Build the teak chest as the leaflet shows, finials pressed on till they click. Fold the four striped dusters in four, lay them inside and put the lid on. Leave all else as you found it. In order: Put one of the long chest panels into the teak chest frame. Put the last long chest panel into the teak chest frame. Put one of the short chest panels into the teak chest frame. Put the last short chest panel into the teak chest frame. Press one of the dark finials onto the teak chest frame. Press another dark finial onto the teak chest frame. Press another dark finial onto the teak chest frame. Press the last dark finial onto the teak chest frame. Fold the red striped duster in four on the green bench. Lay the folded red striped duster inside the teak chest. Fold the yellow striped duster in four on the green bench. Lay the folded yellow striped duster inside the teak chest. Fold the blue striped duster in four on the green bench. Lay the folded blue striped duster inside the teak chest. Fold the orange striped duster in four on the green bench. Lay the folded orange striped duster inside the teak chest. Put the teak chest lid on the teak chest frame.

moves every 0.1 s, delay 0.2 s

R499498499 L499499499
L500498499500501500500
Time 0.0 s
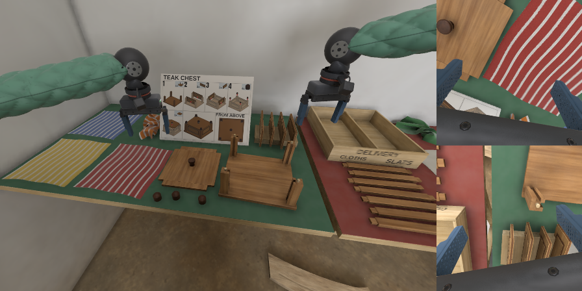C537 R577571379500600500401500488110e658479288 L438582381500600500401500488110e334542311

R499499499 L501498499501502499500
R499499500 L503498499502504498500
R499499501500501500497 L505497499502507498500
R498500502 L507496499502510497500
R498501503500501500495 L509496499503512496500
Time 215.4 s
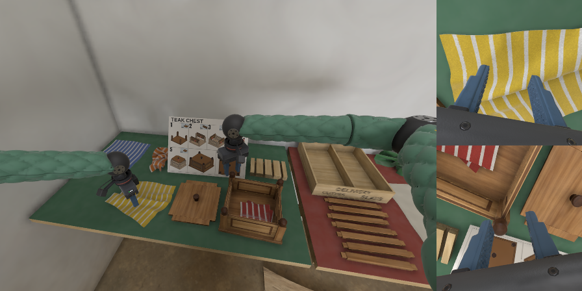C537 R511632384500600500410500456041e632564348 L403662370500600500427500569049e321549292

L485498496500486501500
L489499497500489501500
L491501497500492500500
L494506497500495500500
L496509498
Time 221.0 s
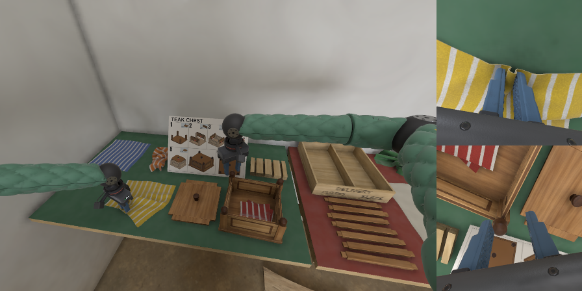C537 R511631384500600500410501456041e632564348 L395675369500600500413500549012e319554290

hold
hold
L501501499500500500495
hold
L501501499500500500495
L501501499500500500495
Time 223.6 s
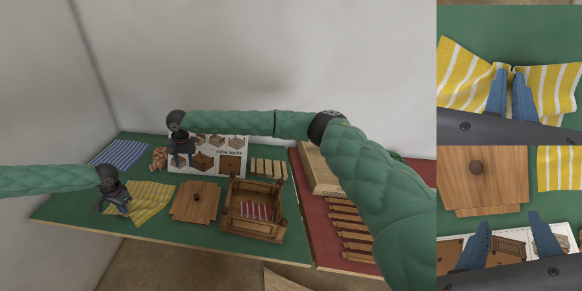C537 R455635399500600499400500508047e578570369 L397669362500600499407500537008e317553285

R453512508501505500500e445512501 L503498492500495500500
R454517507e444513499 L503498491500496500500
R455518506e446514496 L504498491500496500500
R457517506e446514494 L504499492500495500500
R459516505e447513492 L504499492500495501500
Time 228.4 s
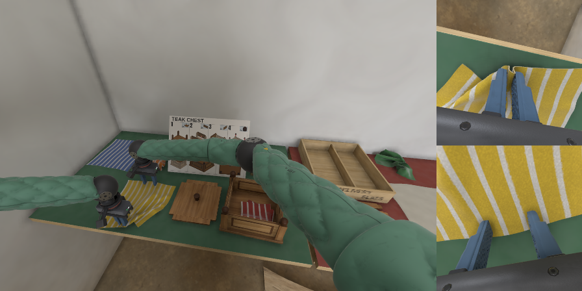C537 R412675406500600499401500516038e528591362 L401672351500600500401500516008e316555281

hold
R501501499500500500492
hold
R502501499500500500493
hold
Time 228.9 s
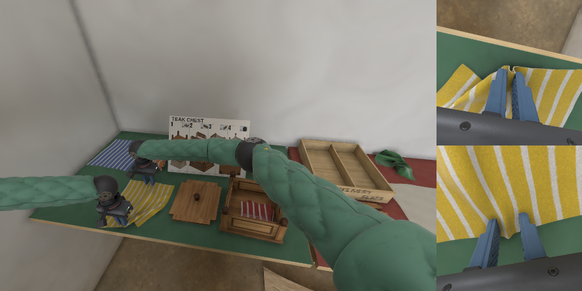C537 R412675406500600499401500516025e528591362 L401672351500600500401500516008e316555281

R501501499500500501493
hold
hold
R501501499501499500496
hold
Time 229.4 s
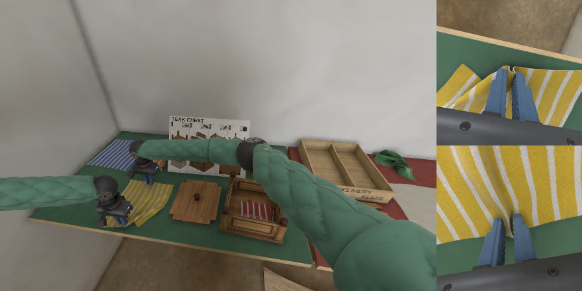C537 R412675406500600499401500516012e528591362 L401672351500600500401500516008e316555281

R501501499500500500500
hold
R501501498500500500495
hold
hold
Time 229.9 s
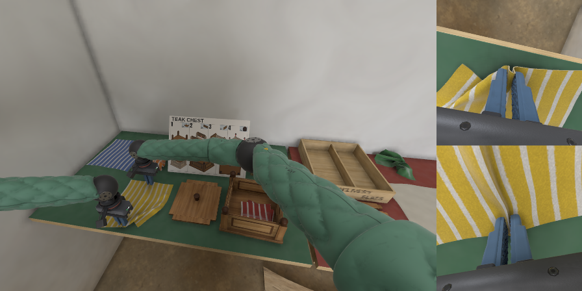C537 R412675406500600499401500516002e528591362 L401672351500600500401500516008e316555281

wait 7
R500497499 L501495500
R500492500 L501491500
R501484500 L501485500
R501476501500501500500e495490500 L501480500e500492500
R501472502e493488501 L501477499500501500500e500491500
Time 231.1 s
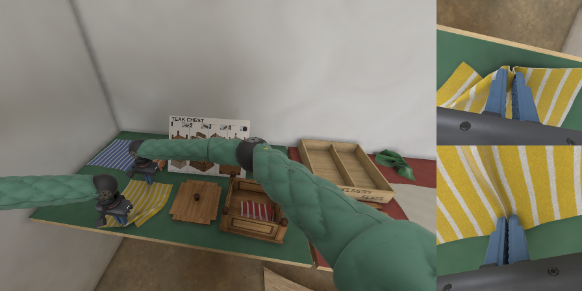C537 R412673406500600499401500516002e529590363 L401670351500600500401500516008e315554280

R501471502e492488501 L501475500e499492498
R500472502500501500500 L500475501e499492498
R499471503 L499475502
R498471504 L498475502
R496473504 L497476502
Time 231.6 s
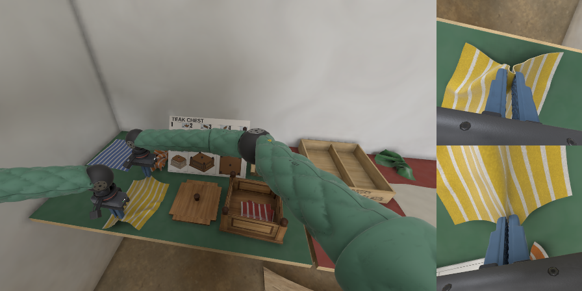C537 R411660408500600500402500517002e530582365 L401658352500600500401500517008e314549277

R495473505 L495475504
R494474505 L494475505
R494475504 L495476504
R495478503 L495479503
R497484503 L497483503e500494500
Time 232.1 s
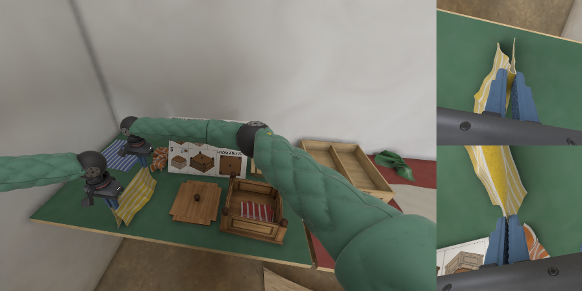C537 R408646411500600499402500517002e527576366 L398646354500600500401500517008e312545272

R499489502e486496498 L498489502e501495504
R500494500 L500493500500501501500
R501495500
L501499499500500500500
hold
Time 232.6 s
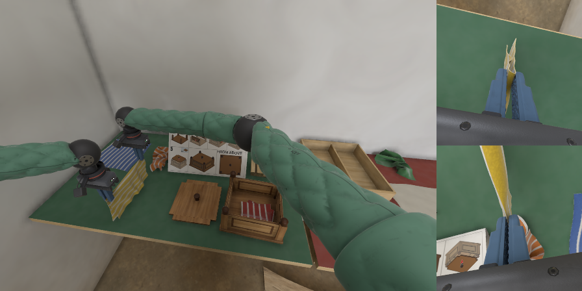C537 R407639412500600499402500518002e525572366 L396639355500600500402500518008e312542271

hold
hold
hold
hold
hold
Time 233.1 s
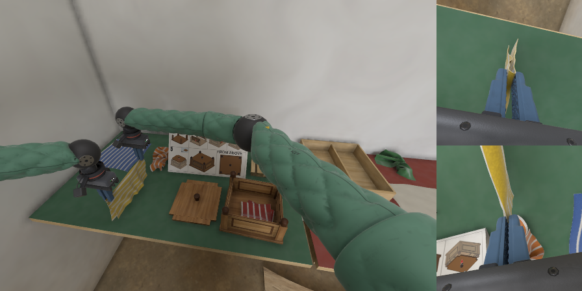C537 R407639412500600499402500517002e525572366 L396639355500600500402500518008e312542271

hold
hold
hold
hold
hold
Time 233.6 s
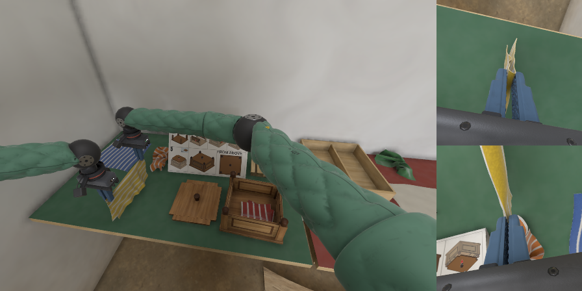C537 R407639412500600499402500518002e525572366 L396639355500600500402500518008e312542271

hold
hold
hold
hold
hold
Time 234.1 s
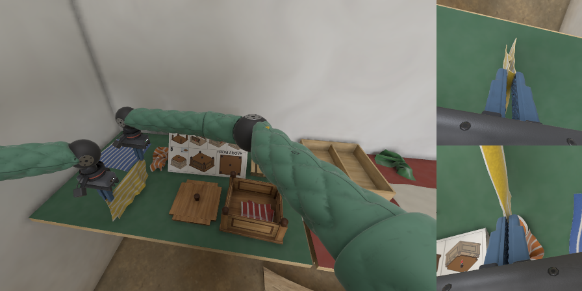C537 R407639412500600499402500517002e525572366 L396639355500600500402500518008e312542271

hold
hold
R502502499500500501500 L502502499501500501500
R502506498501500503500 L503506498501500503500
R504512498501500505500 L505512498501500505500
R506516499501500506500 L506517498501500506500
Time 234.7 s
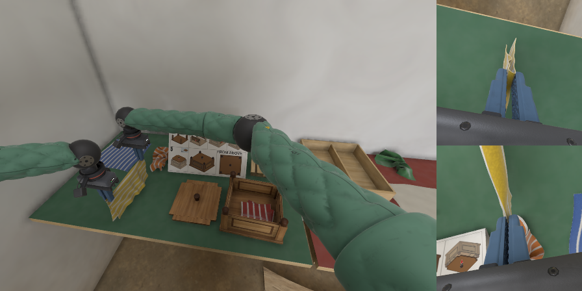C537 R407640412499600500402499517002e527574366 L396640356499600500402499518008e312543272

R509518499501500507500 L508518498501500507500
R511518498502500508500 L510517498501500508500
R513515497502500509500e520518500 L513516497502500509500e515503530
R514514497501500509500e521518499 L515515496502500509500
R515513497501500509500e523521497 L515513496502500509500
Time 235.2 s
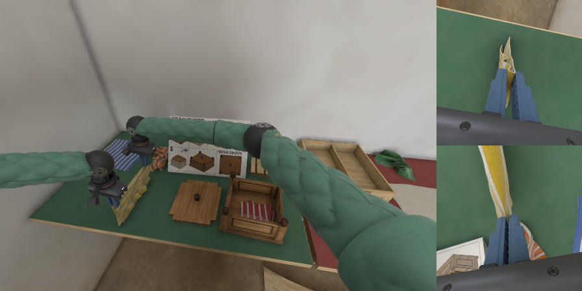C537 R411650411487599502402486517002e539582367 L400650355486599502403486518008e317545283

R514513497502500509500e523521496 L514513496501500509500
R515514497502500509500e523520496 L515513497501500509500
R515513497501500510500e523521495 L515514496502500509500
R515513497501500510500 L515513496502500509500
R516513497502500509500 L516512496502500509500
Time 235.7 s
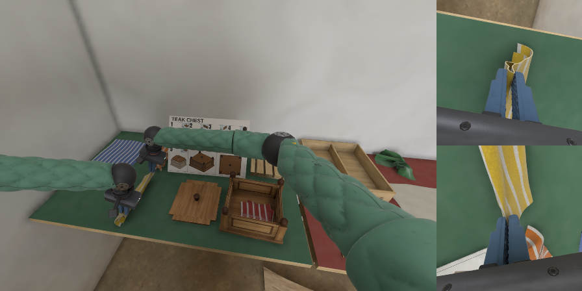C537 R418658410470595505406470517002e555591365 L407658353470595505406469517008e326547299

R517512496502500509500 L517511497501500509500
R517510497502500509500 L517511497501500509500
R517510497501500509500 L517511496502500509500
R516510496501500509500 L517510496502500509500
R517510496502500509500 L517509496501500508500e531511529
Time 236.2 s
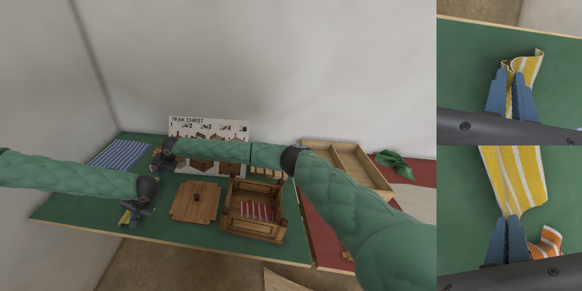C537 R426665409455589508412454515002e570601361 L415665352454589508413454516008e339552315

R517508497502500508500e520515491 L517509496501500507500
R516506497501500505500e515509493 L516506497501500505500
R515503496500500503500 L514503497
R512501497 L512501496
R509500498 L509500497
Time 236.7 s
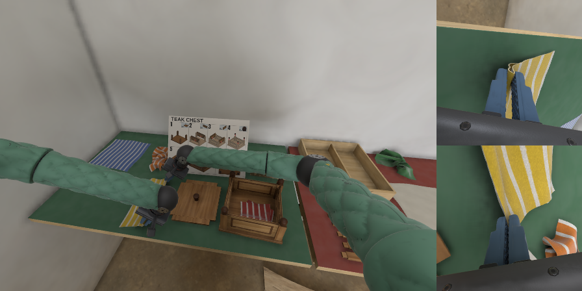C537 R433670407444582510419443514002e582607356 L423670350444582510419443515008e351556326

R505499498 L506499498
L503499499
hold
hold
hold
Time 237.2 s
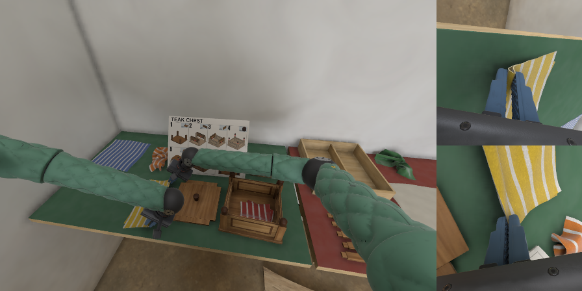C537 R437671407443582509419443514002e585607356 L426671350444582510419443515008e353557328

R501498499500500500520 L501498499500500501514
hold
hold
hold
hold
hold
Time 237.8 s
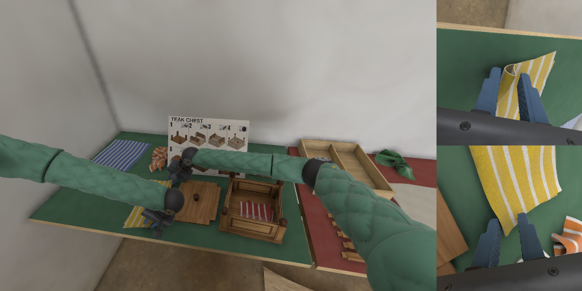C537 R437671407443582509419443515022e585607356 L426671350443582510420443515022e353557328

R503495499 L503496499
R506491498500500500505 L506491498500500500505
R510486498 L510485498
R513483497501500500503 L513481497500500500508
R512481496501498500500 L511481497499502499500
R511482496501495499500e505490503 L508483499499506498500
R506486497503491497500e498488506 L501488501498510497500
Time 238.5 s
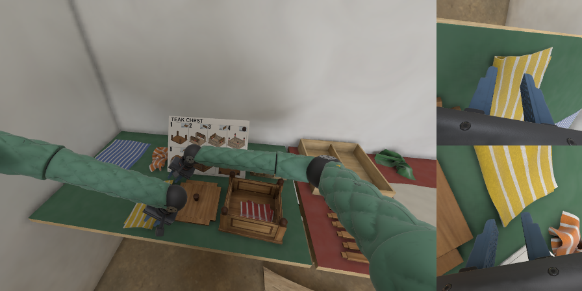C537 R441665406443582510419443514030e590604356 L431665349444582510419443516030e354554329

R501492497504488496503e491491506 L495493502496513495503e488488490
R499494497505486495500e488492506 L491495503495515494500
R498494496505485495500e487493506 L491495504496516495500
R499494496505485495500e487493506 L492495503496516495500
R500495497505485496503e487493506 L493494503496516495503e478500480
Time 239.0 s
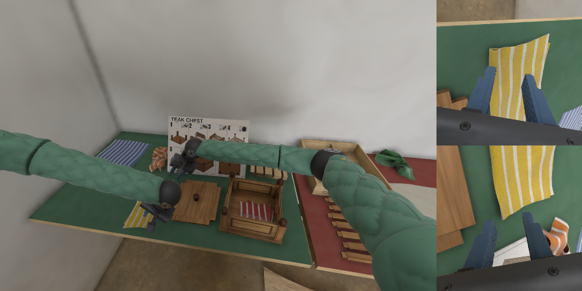C537 R443660405447585505415448493033e589598359 L429660351454587516421451537033e347547323

R501495497505485496500 L494495503496515495500e477502479
R500494498505485495500 L493496502495515494500e480501479
R499493498505485495500 L493495503495516494500e479504477
R499495497505485496503 L493495502496516495500e476510474
R500494497506485496500 L492495502496515495500
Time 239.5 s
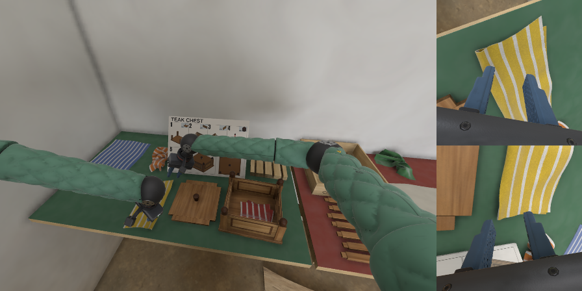C537 R442658404455589499417457465036e585592362 L425658353468593520431463562036e335546311

R501495497505486495500 L492495502496515495504
R501494498505486495500 L493493503496515494500
R500495498505486495500 L494495502496515494500
R500494498506485495500 L493494502496516495500
R500494498505485495504 L493494502496515495500
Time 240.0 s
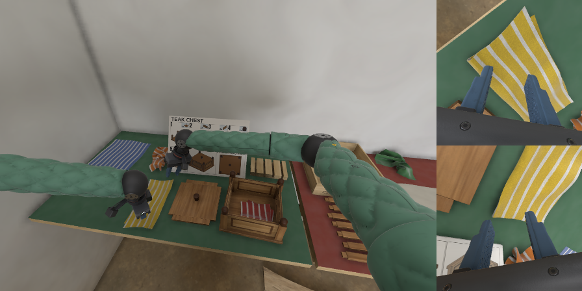C537 R442656403463593496427469439039e580587364 L420656354484597519449475583040e325545298

R501494498505485496500 L493495502495515495500
R500494498505486496500e486491504 L493495501495515495504e493495489
R500495497505486495500e485490504 L493494501496515494500
R500494497505485495500e484492504 L493494501496515494505e492503487
R500494498505485495500e485493503 L492494501496515495500e494506488
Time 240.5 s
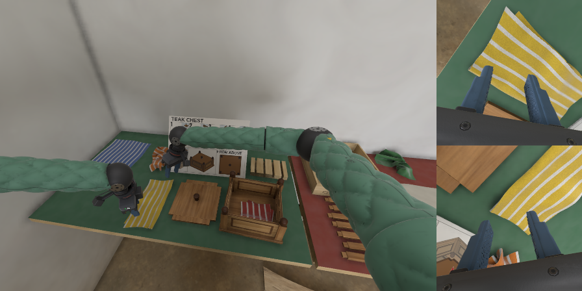C537 R441654403472596496445481419043e576581367 L416654356499599513474487596040e320543289

R500494499505485496504e486493503 L492494501496516495500
R500494498505486496500 L493494501496516495500
R500494498505486495505 L493494502495515495503
R499496494505487496500 L493496504496514495500
R498500488504489497500 L493498509497512496500
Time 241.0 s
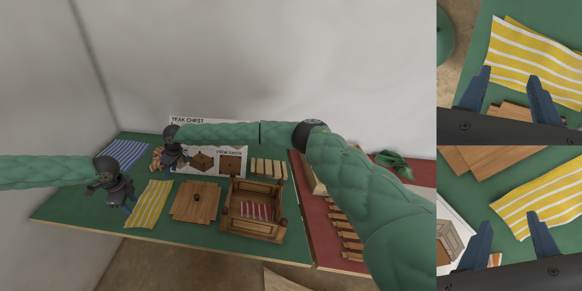C537 R441651402482598499469493405043e571576369 L412652357512599504502496600048e316543282

R495505476503493498500 L494504521498508497500
R493510466 L495510533e515506528
R492513463 L496513538499501500500e518506533
R493512466 L497512536e517507530
R495509471 L497510530e514509524
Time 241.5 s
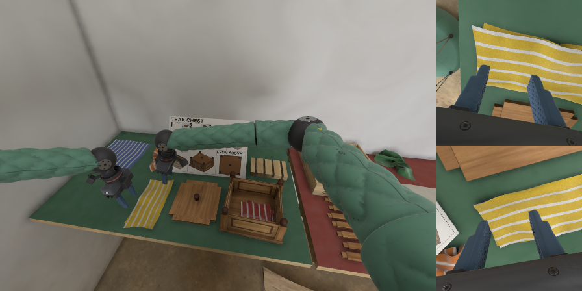C537 R438654391486599502482500402048e569577369 L408654369518598497518500598048e320545290

R496506477 L498507522e511508518
R497504483e491505500 L499504515e509507517
R499502489 L499502509e507506511
R500498495 L500499505
hold
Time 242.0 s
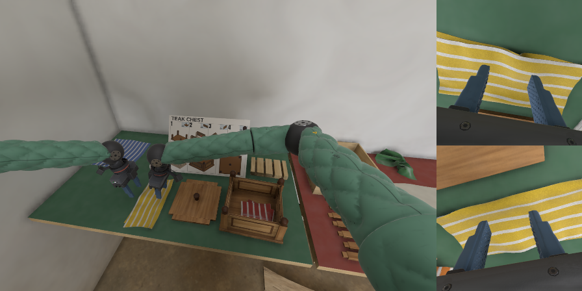C537 R435659378486599503482500402048e567578368 L406659382517598496518501598048e325546296

R501499499
hold
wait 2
R501502499 L501502498
R501507499500499500500 L501507498
R502514500 L501514497
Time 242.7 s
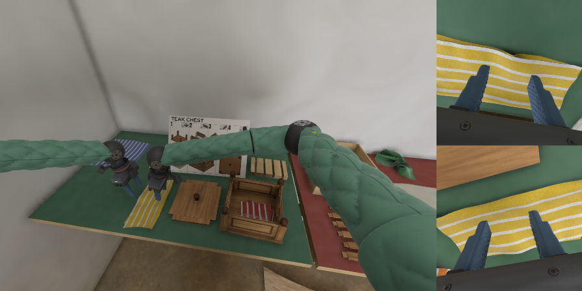C537 R435659378486599502482500402048e567579368 L406659383517598497518500598048e325547297

R502519500 L501518497501499500500
R501519500500499499500 L500518497
R501517499 L500517497e507510510
R501511499 L500511497
R502507499 L501506498
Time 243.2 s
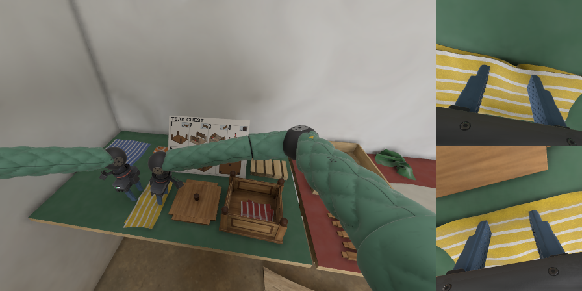C537 R435669378487599502484500401048e565584367 L406669381517598497517500599048e326551298

R501505499 L501505498
R501505499 L501505499
R501505500 L501505499
R501504500 L501504499
R501502499 L501502499
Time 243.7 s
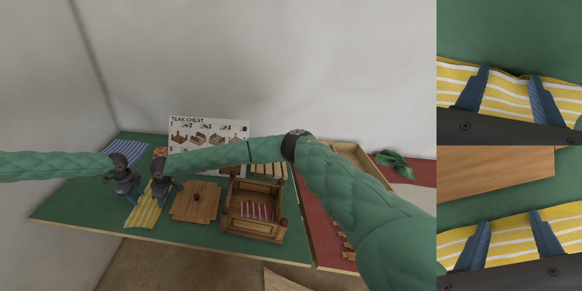C537 R435673378487599502484500401048e565587366 L406673381517598497517500599048e326553299

hold
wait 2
L502500499
L503500499
L504499499
L504499499
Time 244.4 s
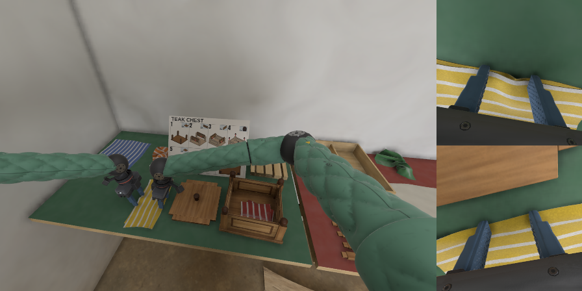C537 R435674378487599502484500401048e564587366 L406674381517598497517500599048e327554300

hold
L503500498
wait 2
R501500499501500500490 L502500499500499500490
R501500499501500500490 L502500499500499500490
R501500499500500500490 L502500499500500500490
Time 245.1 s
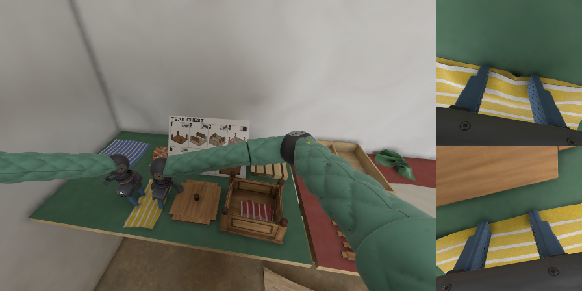C537 R435674378487599502484500401048e565587366 L407674381517599497517500599048e327554300

R501500499500500500503
hold
R501500499500500500490 L502500499501500500494
R501500499500500500490
hold
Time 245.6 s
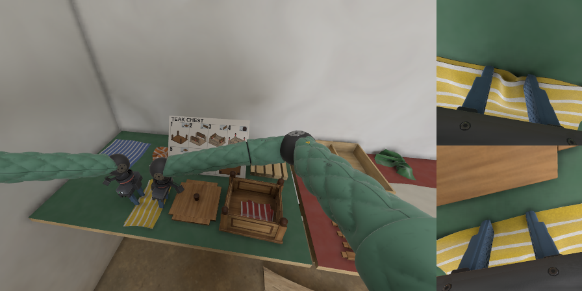C537 R435674378487599502484500401041e564587366 L407674381517599497516500599038e327554300

R501500500501500501503
R501500500500500501494 L502500499500500500492
R501500499500500500490
R501500499500500500490
hold
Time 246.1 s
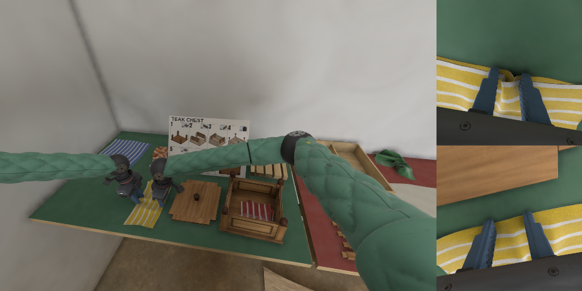C537 R435674378486599502484500401034e565588367 L407674381517599497517500599025e327554300

R501500499501500500503
R501500499501500500494 L501500500500500500493
hold
R501500499500500500490
hold
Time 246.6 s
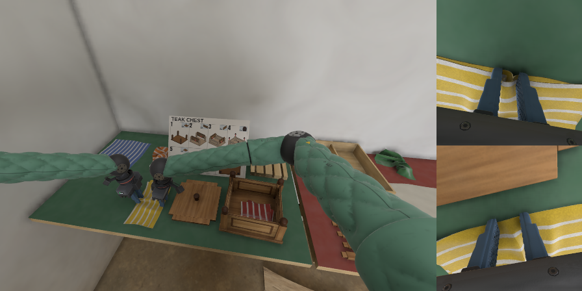C537 R435674378486599502484500401028e565588367 L407674381517599497517500599019e327554301

R501500499500500500494 L501500499501500500493
hold
hold
R501500499500500500494 L502500499500500500495
hold
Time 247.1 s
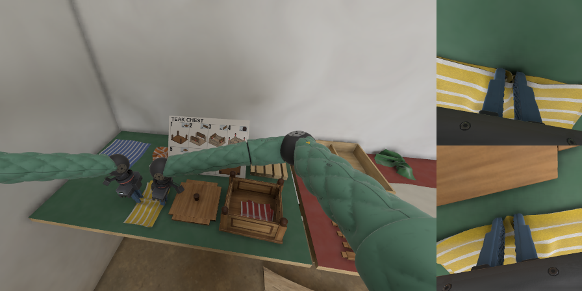C537 R435674378486599502484500401013e565588367 L407674381517599498517500599012e327554300

R501500499500500500503
R501500499500500500495 L501500499500500500495
L501500499500500500495
hold
hold
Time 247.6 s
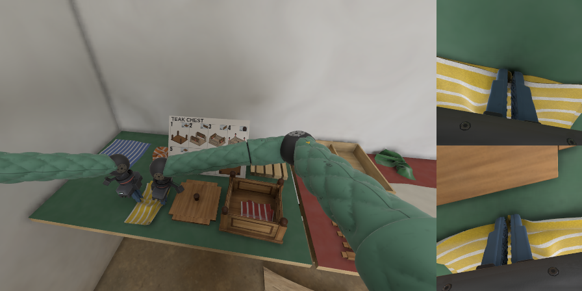C537 R435674378487599502484500401002e564587367 L407674381517598497517500599006e327554300

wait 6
R502496499 L501496500
R502492499e496496501 L501491500
R501485499 L501484499
R501479498 L501478499
R502476498 L501475499e500492501
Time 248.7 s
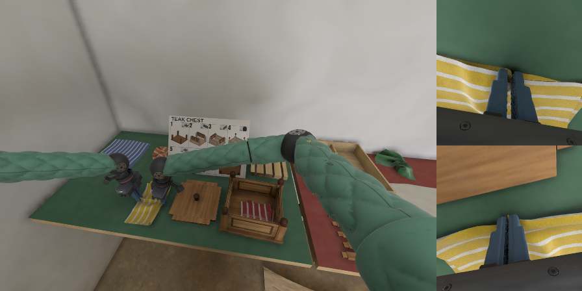C537 R435672378486599502484500401002e565585367 L407672381517598497517500599006e326553299

R502474498e497496501 L501475499e501490502
R501475498e496490503 L501476499500500501500
R501477498500500499500 L501476499
R501475500 L500475501
R501475498 L501475500
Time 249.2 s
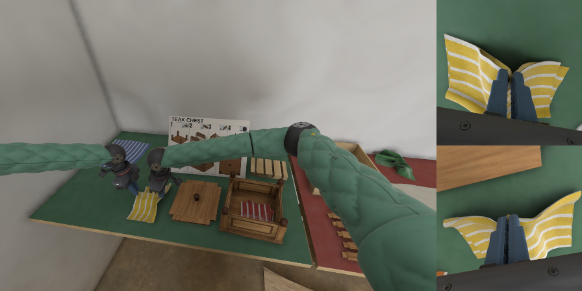C537 R435659378487599502484500401002e566578368 L407659381516599497516500599006e324546296

R501476498 L501475499500500501500
R501475499500500499500 L501475499e502491502
R501475499 L501475499e502491502
R502476498 L501475499e502493502
R502476499 L501477499
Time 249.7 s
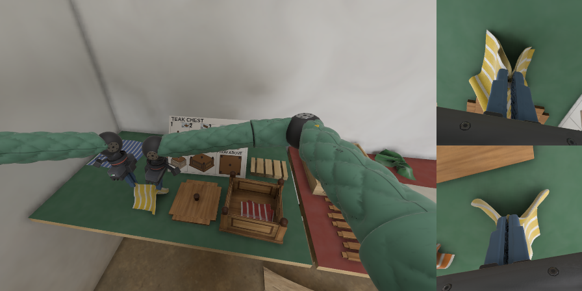C537 R435646377488599502484500401002e567571369 L407646381516599498516500599006e323541294

R501478499 L501478500
R501483499 L501482499
R501489499 L501488499
R501493500 L501494499
hold
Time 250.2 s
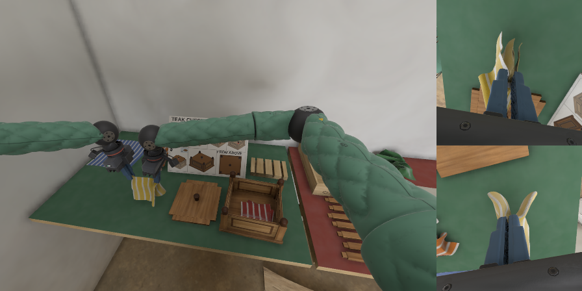C537 R435637377488599502484500401002e567567370 L407637382516599497516500599006e322538292

hold
hold
hold
hold
hold
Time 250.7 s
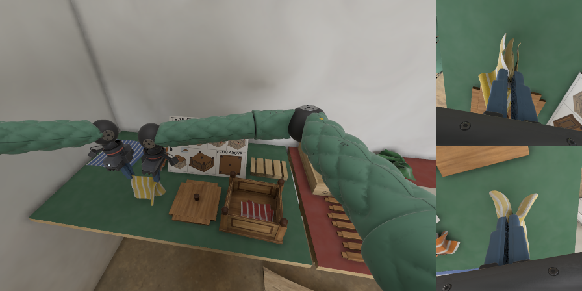C537 R435636377488599502484500401002e567567370 L407636381516599497516500599006e322538291

hold
hold
hold
hold
hold
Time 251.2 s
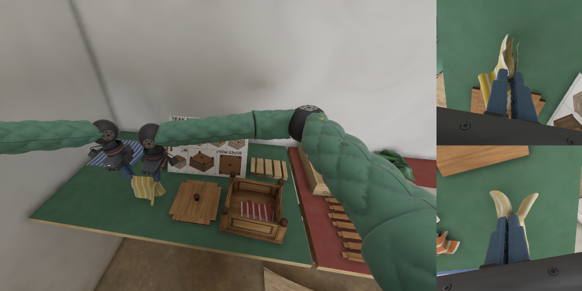C537 R435636377488599502484500401002e567567370 L407636381516599497516500599006e322538291

R503495498 L502494499
R504489498 L503489499
R506482498e500492501 L505482498501500501500e503494504
R508476498e502488501 L508476498e505491506
R510469497e504486501 L510468497500500501500e505489506
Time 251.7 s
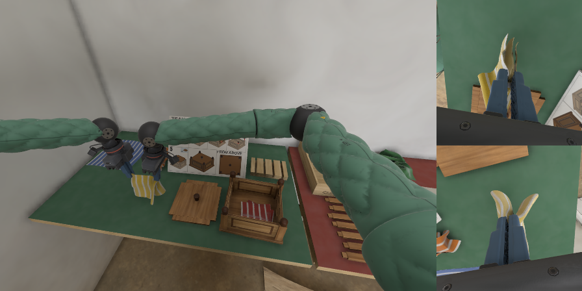C537 R436632377488599502484500401002e569564370 L408633381516599498516499599006e322536291

R512463497 L512462497e505488505
R515460497 L514459497500500501500e506487506
R517461497499500499500 L517461496e508486508
R525470496 L525471495
R533483493 L533483494500501501500
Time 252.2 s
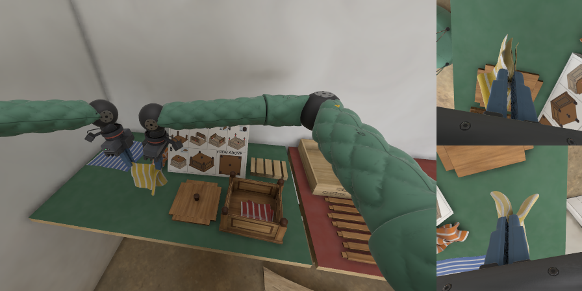C537 R443614376488599502484500401002e576553370 L415614380514599498516499599006e323527291

R540491493 L540491493e519493526
R545496492500501499500 L545496492500501501500e522493529
R545499491 L545498492e523497530
R545499490 L544498491500501501500e524498530
R544498491 L543498491e526496530
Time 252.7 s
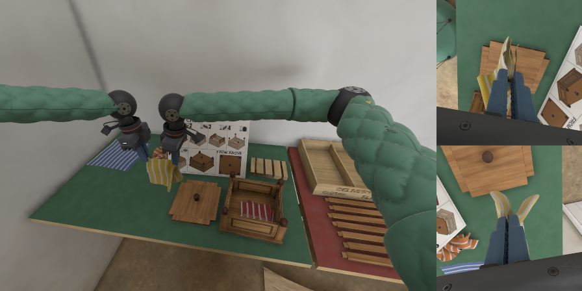C537 R463609372489599502483500401002e595551366 L435609377513599498517500598006e332522302

R544498491500501499500 L544499491500501501500e529496531
R544498491 L544498491e531497531
R545499491 L545498491e531498530
R544498491499501500500 L545498492501501501500
R545498491e540501478 L545498492
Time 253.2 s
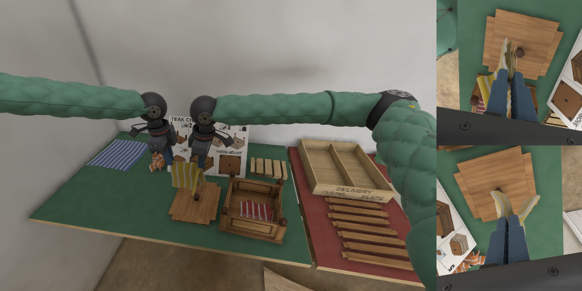C537 R486609368490599502482501402002e617551357 L458609372511599498519500598006e345518316

R546498491e540500476 L545498491
R545498490500501499500e539502475 L544498491
R544498490e538503473 L544498491
R543498491e538502471 L544498491500501500500
R543498491e537502469 L543498491
